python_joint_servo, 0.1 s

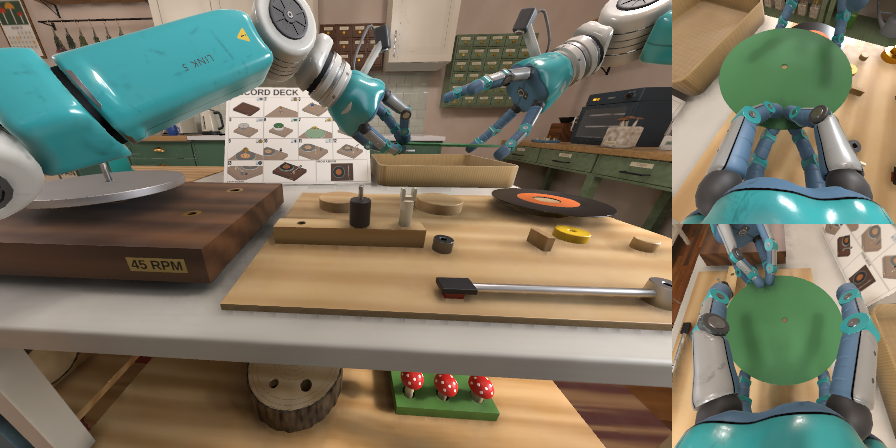R joints 52 69 -28 84 -57 73 -101, 542 -299 163, 21 80 -56, 59 -56 -58, 126, tips 0 -73 123, 73 0 123, 0 75 122, -73 0 123. L joints 72 6 -37 71 -111 59 -64, 539 -171 134, 18 -82 -54, -61 -53 59, 7, tips 0 9 122, 11 0 124, 0 -12 125, -12 0 124. Torso joints 349. Base. Head -8 23. Camera 170 -14 155, 91 -13 -40, -15 -99 0
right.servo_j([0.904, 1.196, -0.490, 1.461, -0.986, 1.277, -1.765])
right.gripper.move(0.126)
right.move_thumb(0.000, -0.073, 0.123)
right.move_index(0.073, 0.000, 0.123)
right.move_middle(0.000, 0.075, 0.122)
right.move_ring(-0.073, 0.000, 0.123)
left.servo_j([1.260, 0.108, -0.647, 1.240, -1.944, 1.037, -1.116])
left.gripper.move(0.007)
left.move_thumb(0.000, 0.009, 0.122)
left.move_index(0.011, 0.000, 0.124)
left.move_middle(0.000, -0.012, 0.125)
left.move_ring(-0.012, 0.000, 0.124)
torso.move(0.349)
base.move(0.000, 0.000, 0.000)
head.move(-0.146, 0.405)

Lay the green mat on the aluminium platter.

right.servo_j([0.965, 1.167, -0.525, 1.555, -1.039, 1.207, -1.626])
right.gripper.move(0.119)
right.move_middle(0.000, 0.069, 0.124)
right.move_ring(-0.074, 0.000, 0.122)
left.servo_j([1.226, 0.217, -0.617, 1.368, -1.895, 1.103, -1.097])
left.gripper.move(0.000)
left.move_thumb(0.000, 0.007, 0.121)
left.move_index(0.003, 0.000, 0.120)
left.move_middle(0.000, -0.002, 0.120)
left.move_ring(-0.003, 0.000, 0.120)
head.move(-0.145, 0.405)
